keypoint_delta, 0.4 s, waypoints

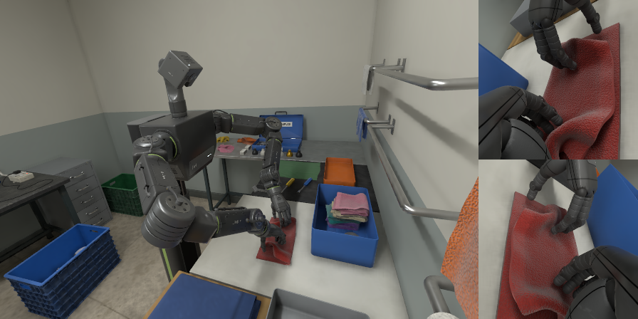R 62 618 649, 0 100 1, 79 0 61, 57, tips 12 4 105, 17 74 106, 3 74 105, -11 74 102, -23 75 91. L 112 618 783, -1 100 0, -34 0 94, 56, tips 13 -5 105, 18 -74 105, 3 -74 105, -11 -74 102, -23 -75 92. Base. Camera 1447, -4 38 93, 100 9 0

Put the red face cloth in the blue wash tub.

R495499496496500496503501502t500500500i500501500m500500500r500500500l500499500 L498499506t500500500i500500500m500500500r500500500l500499500 B500500500
